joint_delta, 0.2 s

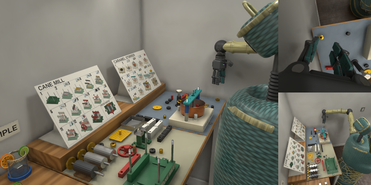R joints 148 64 33 95 -68 -87 17, 689 -560 151, -1 1 -100, -3 100 1, 43. Torso joints 511. Base. Camera -284 712 632, 79 -51 -34, -55 -83 -3

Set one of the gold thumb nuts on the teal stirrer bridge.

R469516498505472529412500 B500500500
